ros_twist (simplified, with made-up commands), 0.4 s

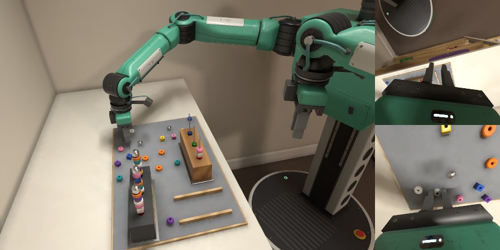R 709 -376 23, 1 0 -100, 31 95 0, 20. L 454 103 240, 1 -1 -100, 71 71 0, 20. Camera 906 372 587, -42 -70 -57, -84 54 -3

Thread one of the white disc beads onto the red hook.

right_twist: {linear: {x: -0.048, y: 0.110, z: 0.103}, angular: {x: 0.00, y: 0.00, z: 0.00}}
right_gripper: {position: 0.015}
left_twist: {linear: {x: 0.000, y: 0.000, z: 0.000}, angular: {x: 0.00, y: 0.00, z: 0.00}}
left_gripper: {position: 0.021}
